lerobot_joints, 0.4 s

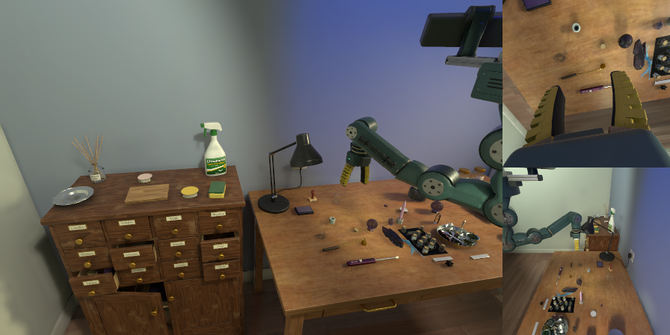R joints -31 -17 94 37 0 -115 29, 368 152 266, 0 0 -100, 4 -100 0, 71. Torso joints 429. Base. Camera -479 717 778, 89 -15 -43, -17 -99 0
{"j1.pos": -31.1, "j2.pos": -16.8, "j3.pos": 94.4, "j4.pos": 37.2, "j5.pos": 0.0, "j6.pos": -114.9, "j7.pos": 29.0, "grip.pos": 77, "t1.pos": 428.9, "forward.pos": 0.0, "left.pos": 0.0, "turn_left.pos": 0.0}

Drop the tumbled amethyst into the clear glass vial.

{"j1.pos": -19.1, "j2.pos": -10.2, "j3.pos": 89.8, "j4.pos": 33.7, "j5.pos": 0.2, "j6.pos": -113.4, "j7.pos": 4.4, "grip.pos": 23, "t1.pos": 428.9, "forward.pos": 0.0, "left.pos": 0.0, "turn_left.pos": 0.0}
